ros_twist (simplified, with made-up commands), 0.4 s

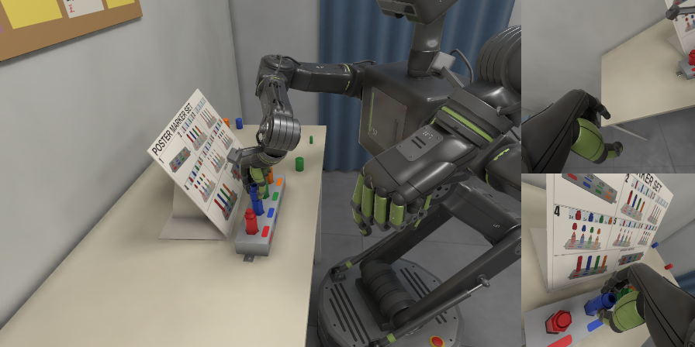R 454 37 109, 1 0 -100, 34 -94 0, 20, tips 15 30 124, 24 66 125, 6 64 125, -10 42 56, -22 41 51. L 340 431 300, 0 0 -100, -100 9 0, 27, tips 15 -17 125, 15 -75 125, 6 -44 74, -10 -41 66, -21 -39 59. Base. Camera 544 728 599, -13 -84 -53, -98 20 -8

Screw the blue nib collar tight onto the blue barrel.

right_twist: {linear: {x: -0.001, y: -0.001, z: 0.000}, angular: {x: 0.01, y: 0.02, z: -0.40}}
right_gripper: {position: 0.023}
right_thumb: {thumb_x: -0.006, thumb_y: -0.041, thumb_z: 0.011}
right_index: {index_x: 0.003, index_y: 0.021, index_z: 0.004}
right_middle: {middle_x: 0.001, middle_y: 0.025, middle_z: 0.007}
right_ring: {ring_x: 0.000, ring_y: 0.000, ring_z: 0.000}
right_little: {little_x: 0.000, little_y: 0.000, little_z: 0.000}
left_twist: {linear: {x: 0.000, y: 0.000, z: 0.000}, angular: {x: 0.00, y: 0.00, z: 0.00}}
left_gripper: {position: 0.027}
left_thumb: {thumb_x: 0.000, thumb_y: 0.000, thumb_z: 0.000}
left_index: {index_x: 0.000, index_y: 0.000, index_z: 0.000}
left_middle: {middle_x: 0.000, middle_y: 0.000, middle_z: 0.000}
left_ring: {ring_x: 0.000, ring_y: 0.000, ring_z: 0.000}
left_little: {little_x: 0.000, little_y: 0.000, little_z: 0.000}
cmd_vel: {linear: {x: 0.000, y: 0.000}, angular: {z: 0.000}}
